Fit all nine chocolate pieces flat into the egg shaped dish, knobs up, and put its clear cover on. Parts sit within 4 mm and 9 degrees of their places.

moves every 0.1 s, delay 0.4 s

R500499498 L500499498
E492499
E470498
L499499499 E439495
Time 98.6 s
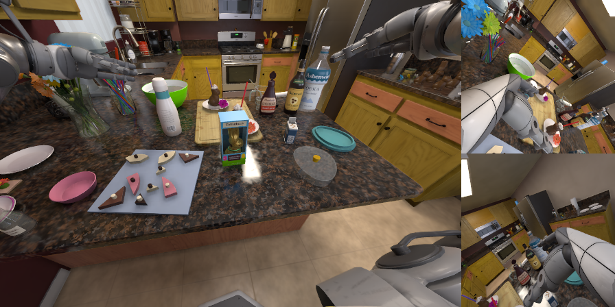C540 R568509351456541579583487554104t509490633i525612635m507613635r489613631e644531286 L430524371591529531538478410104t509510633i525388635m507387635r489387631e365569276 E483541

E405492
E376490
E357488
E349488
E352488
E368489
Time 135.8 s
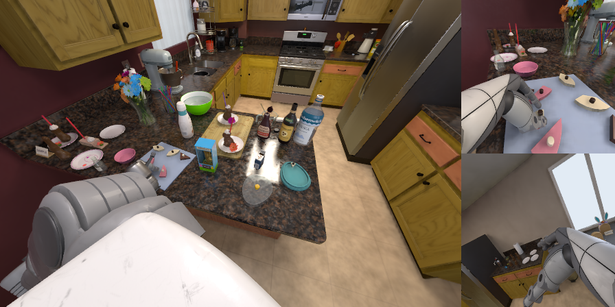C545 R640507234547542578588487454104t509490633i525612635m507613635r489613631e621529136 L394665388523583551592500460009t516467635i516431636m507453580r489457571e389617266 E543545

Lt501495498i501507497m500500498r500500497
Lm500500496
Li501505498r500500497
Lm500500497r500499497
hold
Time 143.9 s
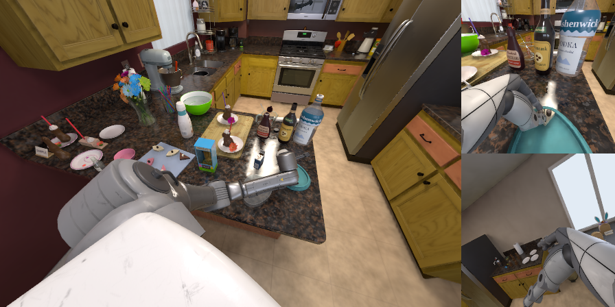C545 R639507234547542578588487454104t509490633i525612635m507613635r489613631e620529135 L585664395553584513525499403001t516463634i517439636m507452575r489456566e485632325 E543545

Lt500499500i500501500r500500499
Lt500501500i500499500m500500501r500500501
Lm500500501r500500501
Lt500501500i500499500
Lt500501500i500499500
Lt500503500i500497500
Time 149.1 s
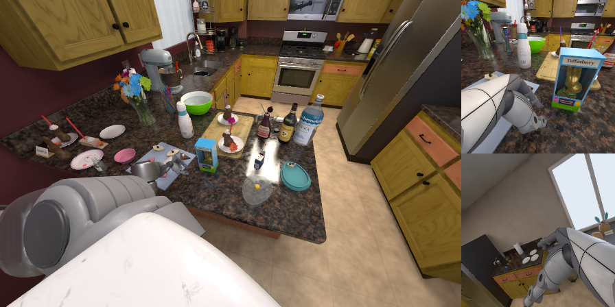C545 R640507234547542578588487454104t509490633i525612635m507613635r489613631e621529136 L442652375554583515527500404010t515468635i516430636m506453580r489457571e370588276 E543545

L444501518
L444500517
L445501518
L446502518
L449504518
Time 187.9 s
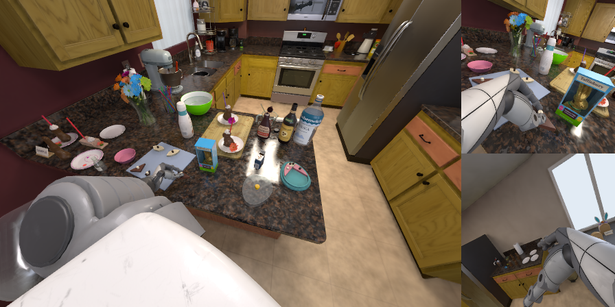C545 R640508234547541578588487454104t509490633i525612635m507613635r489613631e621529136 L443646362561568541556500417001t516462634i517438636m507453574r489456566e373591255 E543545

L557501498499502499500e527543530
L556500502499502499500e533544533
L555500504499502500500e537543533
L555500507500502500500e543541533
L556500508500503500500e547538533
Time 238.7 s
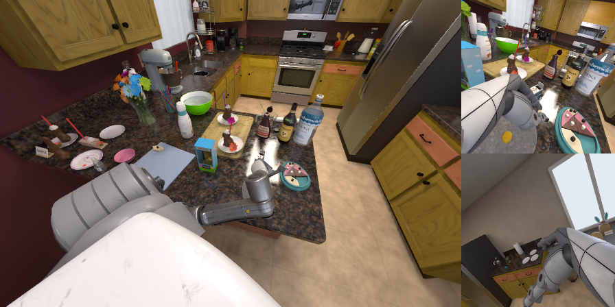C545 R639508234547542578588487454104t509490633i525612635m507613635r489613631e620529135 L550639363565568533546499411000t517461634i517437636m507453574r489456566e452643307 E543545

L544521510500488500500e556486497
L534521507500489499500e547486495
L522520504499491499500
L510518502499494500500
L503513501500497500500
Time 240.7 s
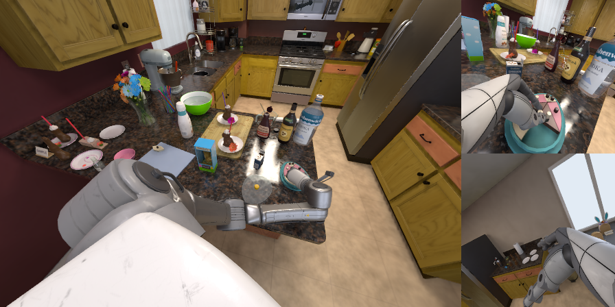C545 R639508234547542578588487454104t509490633i525612635m507613635r489613631e619528135 L589659372549568555575500434000t517461634i517437636m507453574r489456566e500634308 E543545

L499501498499495500500
L500501497
L499502498
L498505499
L498507500
L498507500
L499506500
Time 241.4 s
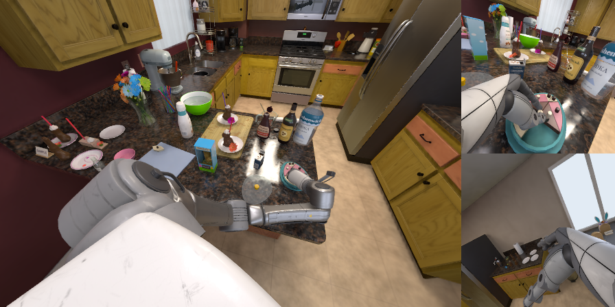C545 R639508234547542578588487454104t509490633i525612635m507613635r489613631e619528135 L589659371546569556578499437000t517461634i517437636m507453574r489456566e502634307 E543545

L498505500
L497503500
L496502501
L496500501
hold
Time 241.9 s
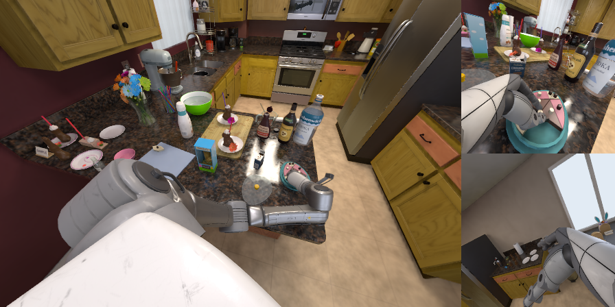C545 R639508234547542578588487454104t509490633i525612635m507613635r489613631e620528135 L589663371546569556578499437000t517461634i517437636m507453574r489456566e502634306 E543545

L498499500
hold
hold
Lt501496499i500504499
Lt500499500i500501500
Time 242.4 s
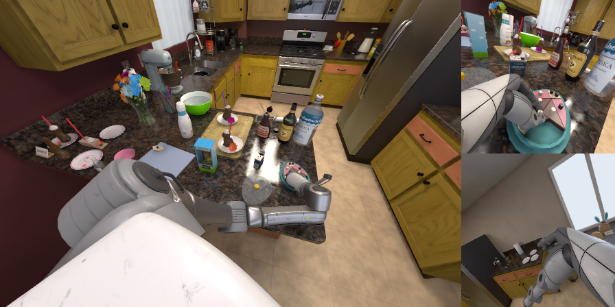C545 R639508234547542578588487454104t509490633i525612635m507613635r489613631e619528135 L588664371546569556578499437000t517461634i517437636m507453574r489456566e501634306 E543545

Lt500501500i500499500
hold
Lt500501500i500499500
Lt500501500i500499500
Lt500503500i500497500
Lt499505500i499495500m500500502r500500502
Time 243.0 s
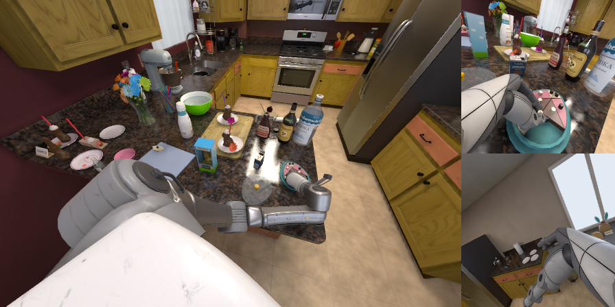C545 R639508234547542578588487454104t509490633i525612635m507613635r489613631e619528135 L588664371546569556578499437001t516462635i517436636m507453574r489456566e501634306 E543545

Lr500501503
Lm500501504r500501504
Lr500500503
Lm499500502r500500502
Lm499499502
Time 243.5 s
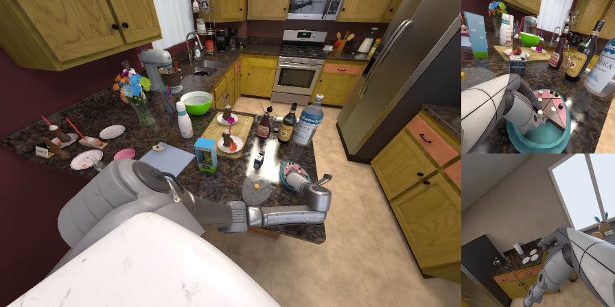C545 R639508234547542578588487454104t509490633i525612635m507613635r489613631e619528135 L588664371546569556578499437006t516465634i517433636m507453575r489456566e501634306 E543545

Lr500500501
Lm500500501
L499498500
hold
L498497500
L498496500
L497493500
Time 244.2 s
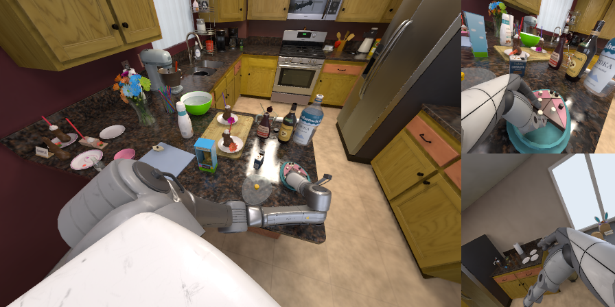C545 R639508234547542578588487454104t509490633i525612635m507613635r489613631e619528135 L588664371546569556578499437010t516468635i516431636m507453580r489457571e501634306 E543545

L496490500
L489486499
L480483497e486505503
L465483495e473511502
L452485494499500501500e462514499
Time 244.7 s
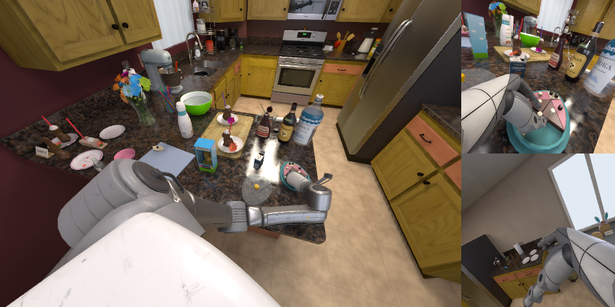C545 R639508234547542578588487454104t509490633i525612635m507613635r489613631e619528135 L588662371546569556578499437010t515468635i516431636m507453580r489457571e501634306 E543545

L444490493e455516496
L442494493499500501500e452514494
L441499493499500501500e450512492
L441500493499500501500e449509491
L441500492499500502500e449507487
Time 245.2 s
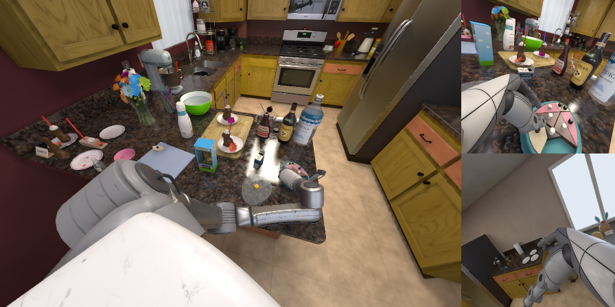C545 R639508234546542578588487454104t509490633i525612635m507613635r489613631e619528135 L575655370546569555577499437010t515468635i516431636m507453580r489457571e489639306 E543545

L441500492e452507475
L440500492499500501500e452504472
L440500493499500501500e449499478
L440500495499500501500e446494484
L441500497499500501500e446491486
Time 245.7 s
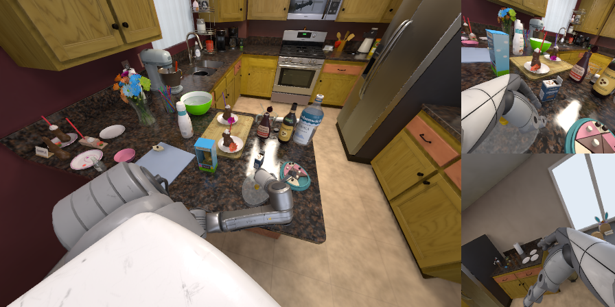C545 R639507234546542578588487454104t509490633i525612635m507613635r489613631e620529135 L545653366545571553577499436010t515468635i516431636m507453580r489457571e463645302 E543545

L441500499499500502500e445487487
L441500501499500502500e444482487
L441500503499500501500e444478487
L441500505499500501500e445474487
L442500508499500501500e447470489
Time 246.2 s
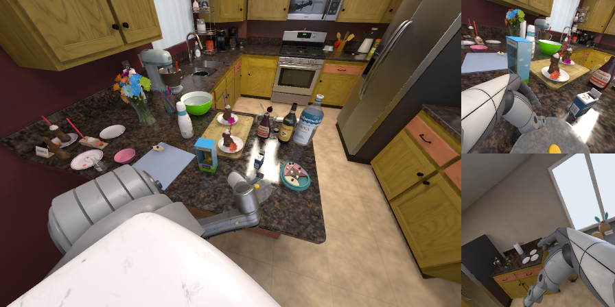C545 R639508234547542578588487454104t509490633i525612635m507613635r489613631e620529136 L515653362545573551576499435010t515468635i516431636m507453580r489457571e435644291 E543545

L442500511499500501500e449466490
L442500513499500501500e453464490
L443500515499500502500e457462491
L444499517499500502500e461461493
L445499520499500501500e465461494
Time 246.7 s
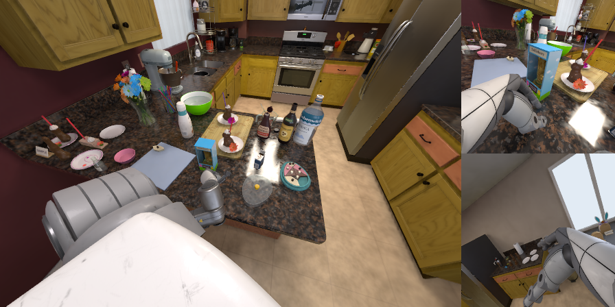C545 R640508234547542578588487454104t509490633i525612635m507613635r489613631e620529136 L485654365544575549576499435010t515468635i516431636m507453580r489457571e406631284 E543545

L446500522499500501500e470463496
L447500525499500502500e475465499
L448500527e479468502
L449500529499500501500e483470504
L450500530499500501500e486473507
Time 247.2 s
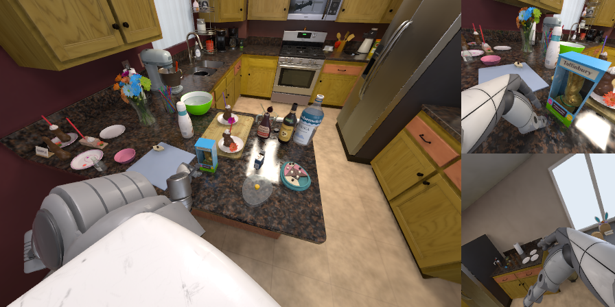C545 R640508234547542578588487454104t509490633i525612635m507613635r489613631e621529136 L456654373543577547575499434010t515468635i516431636m507453580r489457571e384611280 E543545

L451499531499500502500e489476510
L452500533e492479513
L452500533499500502500e494481515
L452500533e495482517
L452500533499500502500e497483519
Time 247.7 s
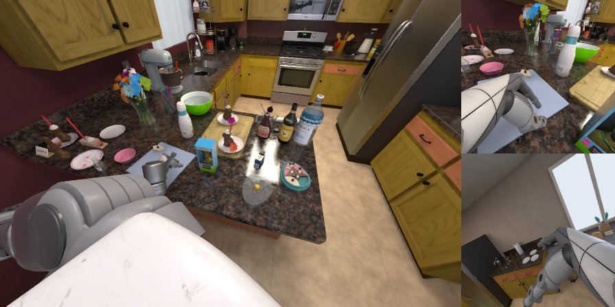C545 R640507234547541578588487454104t509490633i525612635m507613635r489613631e621529135 L429654387542579545574499433010t515468635i516431636m507453580r489457571e373594282 E543545

L452500533499500502500e499485522
L453502533499500502500e502489524
L456505532e504492527
L462506531499500502500e507495528
L471508525e508500524
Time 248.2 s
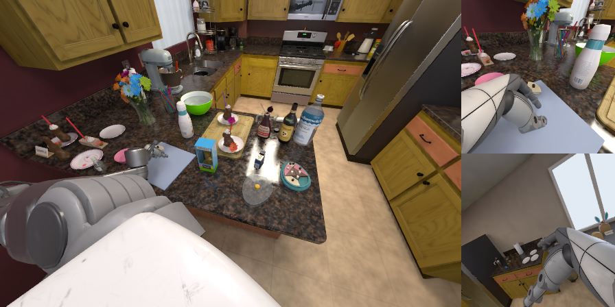C545 R640507234547542578588487454104t509490633i525612635m507613635r489613631e621529135 L404654405541581543573499432010t515468635i516431636m507453580r489457571e370583290 E543545

L481508518499500502500
L491509511
L497507507
L499504502
L500501499
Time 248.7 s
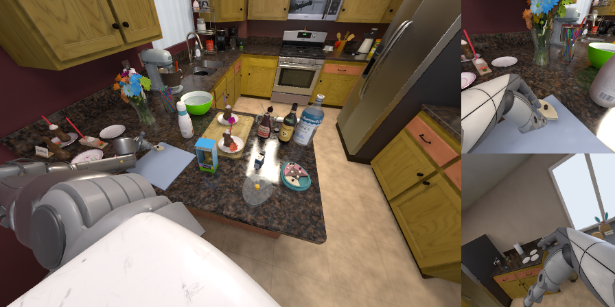C545 R640507234547542578588487454104t509490633i525612635m507613635r489613631e621529135 L384657421540582541573499431010t515468635i516431636m507453580r489457571e372578304 E543545

hold
hold
hold
hold
L501499498
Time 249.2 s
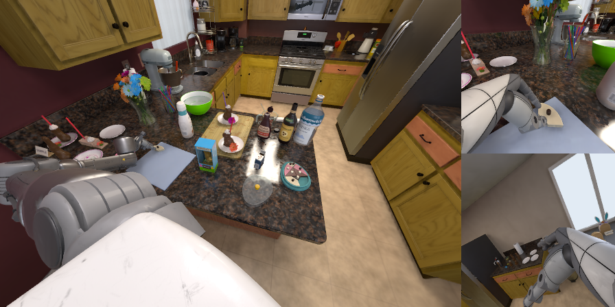C545 R640507234547542578588487454104t509490633i525612635m507613635r489613631e621528135 L381660425539583540573499431010t515468635i516431636m507453580r489457571e375580308 E543545

hold
L501499498
hold
hold
hold
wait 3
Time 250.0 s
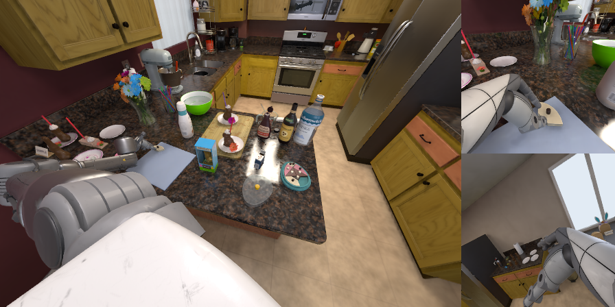C545 R640507234547542578588487454104t509490633i525612635m507613635r489613631e621528135 L381660425539583540573499432010t515468635i516431636m507453580r489457571e375581308 E543545

L503499506
L505500513
L506504516
L506509513
L503510507
L501509501
L500505498
hold
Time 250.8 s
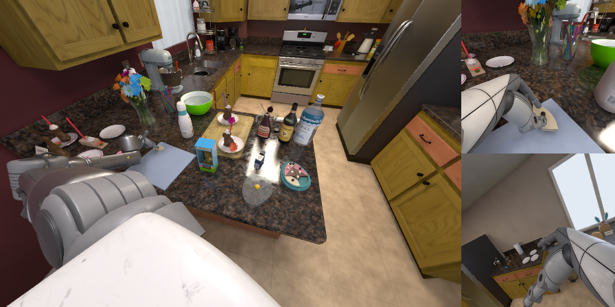C545 R640507234547542578588487454104t509490633i525612635m507613635r489613631e621528135 L383662430539583540573499431010t515468635i516431636m507453580r489457571e377582312 E543545

Lt500498500i500504500
Lt501495500i501507500
Li501508500
Lt501495500i501508500
Lt501495500i501505499
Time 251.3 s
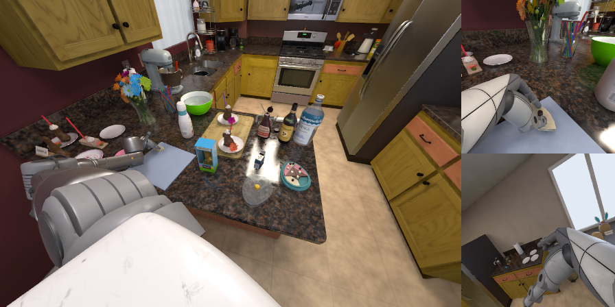C545 R640507234547542578588487454104t509490633i525612635m507613635r489613631e621529135 L384665431539583540573499432009t516467634i516431636m507453580r489457571e379586314 E543545

Lt500499500
Lt500495498i501508497m500500499r500500499
Lm500500497r500500497
Lm500500496
Lr500500497
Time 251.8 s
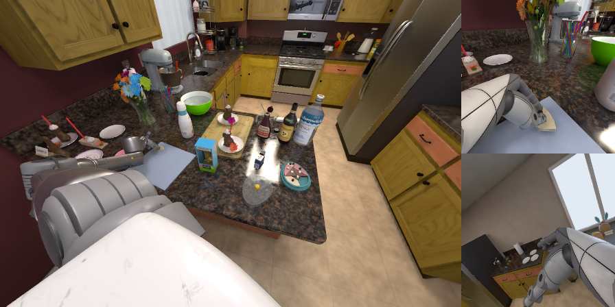C545 R640507234547542578588487454104t509490633i525612635m507613635r489613631e621528135 L384665431539583540573499432001t516463635i517438637m507453580r489457571e379586314 E543545

Lm500500497r500499497
hold
hold
L500496499
L500491498
L502484497
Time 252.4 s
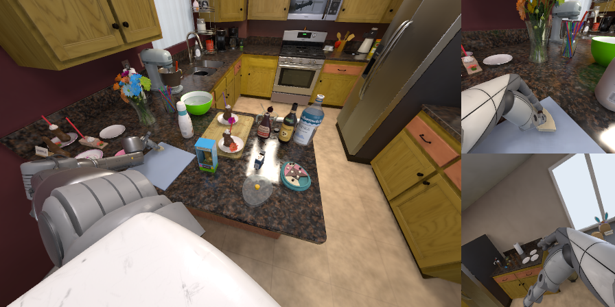C545 R640507234547542578588487454104t509490633i525612635m507613635r489613631e621528135 L384665431539583540573499432001t516463634i517439636m507453575r489456567e379586314 E543545

L504478494
L511470488500502500500
L519466480500504500500i501505499m500500499r500500499e484467486
L529470471500507500500e484469481
L535476465500510500500e485475476
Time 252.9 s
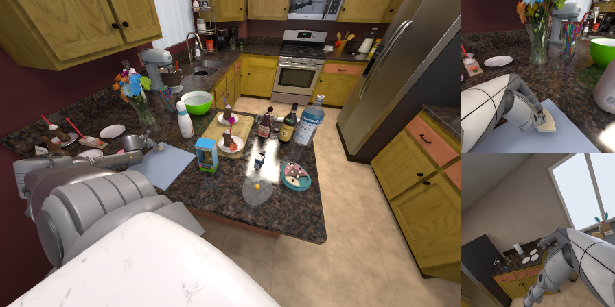C545 R640507234547542578588487454104t509490633i525612635m507613635r489613631e621528135 L384661431538583540573499432001t516463634i517440636m507453574r489455566e378583313 E543545

L539485462500513499500e488486476
L540492461500514499500e490491475
L541496460500514499500e492495476
L541498460500514499500e494498479
L541500460500515499500e495499481
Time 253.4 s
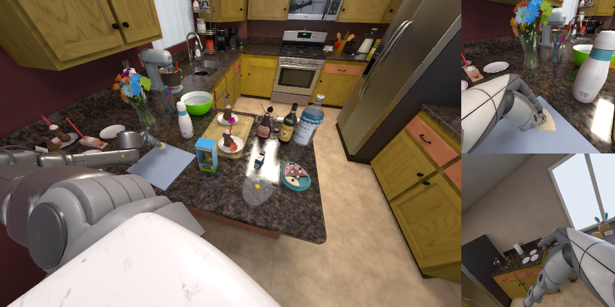C545 R640507234547542578588487454104t509490633i525612635m507613635r489613631e621528135 L397647418542583536565500424001t516463634i518439636m507453574r489455565e371570305 E543545

L542500460500515499500
L542500460500514499500
L541500460499514499500
L541500461499514499500e498498492
L542500462500515500500e499499495
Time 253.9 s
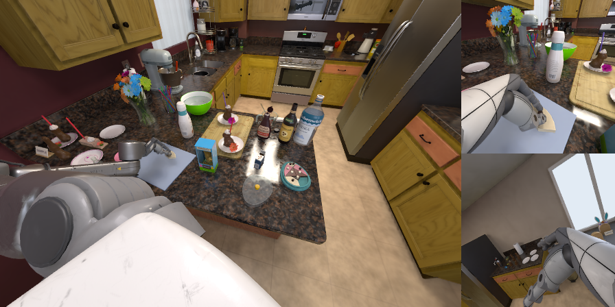C545 R640507234547542578588487454104t509490633i525612635m507613635r489613631e621528135 L419646398550583525545500411001t516463634i518439636m507453574r489456565e367567294 E543545

L543500462500514500500e500501498
L544500463500514499500e501503501
L545500465499514499500
L547500467499515499500
L548499470500515499500
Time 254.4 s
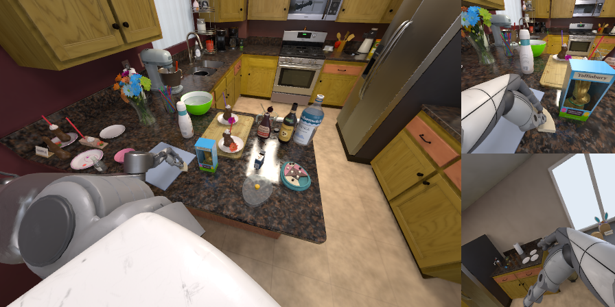C545 R640507234547542578588487454104t509490633i525612635m507613635r489613631e621529135 L441646378554583512522500402001t516463634i518439636m507453574r489456565e365568288 E543545

L549499472500514500500e508509525
L551500474499514500500e511509534
L552500477499514500500e514510540
L554499480499514499500e519513544
L554499483500514499500e524515547
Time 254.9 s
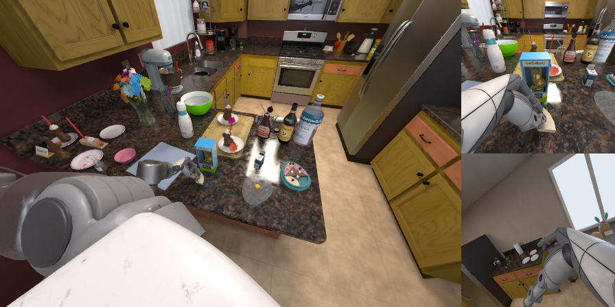C545 R640507234547542578588487454104t509490633i525612635m507613635r489613631e621528135 L465646360556583499498500400001t516463634i518439636m507453574r489456565e367571292 E543545

L555499487500515500500e529518549
L556499490500515500500e534521549
L557499494499514500500e539521549
L558499497499514500500e543520548
L558499502500514500500e547517546
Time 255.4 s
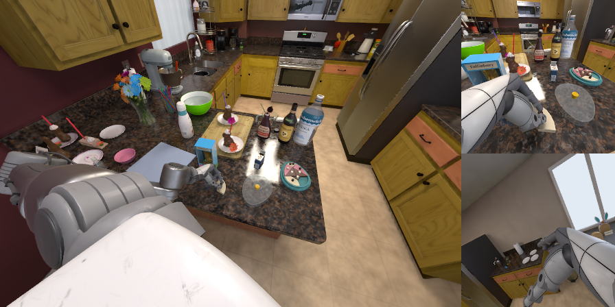C545 R640507234547542578588487454104t509490633i525612635m507613635r489613631e621528135 L492646349554583485474500403001t516463634i518439636m507453574r489456565e375578311 E543545

L557498505500514500500
L557498509500514500500
L557499512500514500500
L556499515500514500500
L556498518500514500500
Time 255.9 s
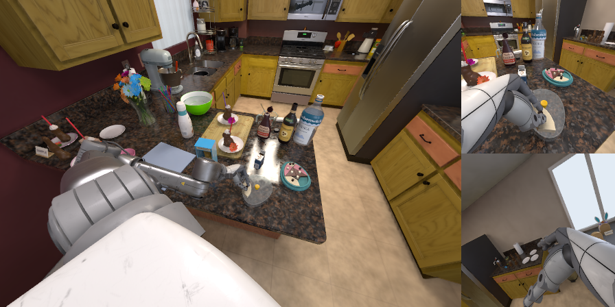C545 R640508234547542578588487454104t509490633i525612635m507613635r489613631e620529135 L522647347548583472451499413001t516463634i518439636m507453574r489455565e395590335 E543545

L556498519500514499500
L556497519501513499500e560485532
L555498519501513500500e562481529
L556499519501513500500e565477526
L556501519500513500500e569475521
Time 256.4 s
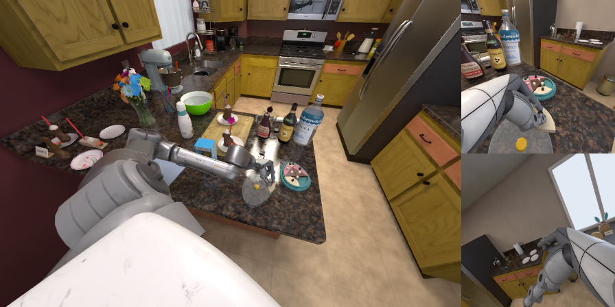C545 R639508234547542578588487454104t509490633i525612635m507613635r489613631e620529135 L551647353539583461431498428001t516463634i518439636m507453574r489455565e422592354 E543545

L554503518500513500500e573469517
L548506517501513500500
L542509517502511500500e566476503
L532511513502510499500e549500494
L520514507501509500500e535516490
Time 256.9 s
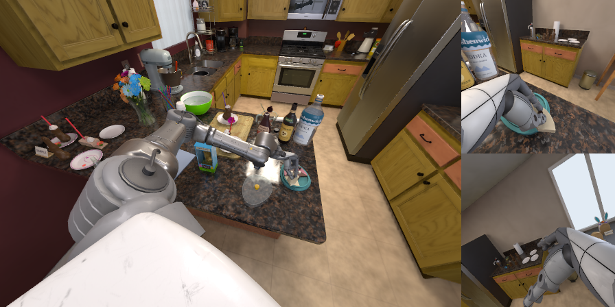C545 R639507234547542578588487454104t509490633i525612635m507613635r489613631e620529135 L579648362529583451416498446001t516463634i518439636m507453574r489455565e454582368 E543545

L510513503501506500500t502495499
L503511501501503500500t502495499
L499507500t502495499
Lt502495499
Lt502495498
